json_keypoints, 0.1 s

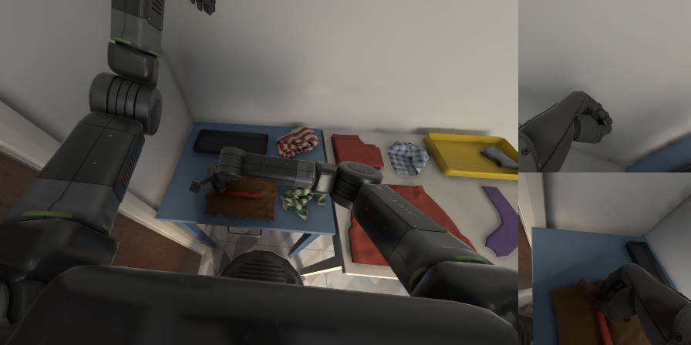R 365 180 815, -15 -3 -99, 69 71 -12, 13, tips 15 33 125, 21 61 126, 3 61 125, -12 60 122, -27 57 110. L 689 194 1231, 26 0 -97, -97 0 -26, 0, tips 15 -42 124, 22 -52 125, 4 -50 125, -12 -51 122, -28 -53 109. Base. Head 5 55. Camera 82 8 1377, 54 5 -84, 9 -100 0
{"right": {"points": [383.0, 182.9, 933.4, 353.9, 167.8, 816.7, 377.0, 191.7, 812.7], "thumb": [14.8, 32.7, 124.7], "index": [21.3, 61.2, 125.9], "middle": [3.3, 61.2, 124.8], "ring": [-12.3, 59.8, 122.0], "little": [-27.1, 56.7, 109.6]}, "left": {"points": [658.2, 194.4, 1347.3, 679.4, 194.1, 1228.7, 698.7, 194.1, 1233.8], "thumb": [15.0, -42.1, 124.0], "index": [21.5, -52.1, 125.3], "middle": [4.2, -49.9, 125.3], "ring": [-12.2, -50.7, 121.7], "little": [-27.9, -53.3, 109.3]}, "base": [0.0, 0.0, 0.000], "head": [0.087, 0.958]}

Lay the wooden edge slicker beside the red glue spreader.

{"right": {"points": [383.9, 177.3, 931.7, 359.3, 167.1, 814.2, 373.2, 181.4, 811.8], "thumb": [14.3, 47.8, 119.7], "index": [20.7, 51.6, 123.0], "middle": [3.5, 59.0, 123.8], "ring": [-11.9, 56.7, 121.0], "little": [-27.0, 56.7, 109.6]}, "left": {"points": [658.2, 194.0, 1347.3, 679.2, 193.9, 1228.7, 698.8, 194.0, 1233.9], "thumb": [14.9, -45.7, 122.9], "index": [21.1, -49.1, 124.3], "middle": [4.3, -49.1, 125.0], "little": [-27.8, -53.2, 109.3]}, "base": [0.0, 0.1, 0.000]}
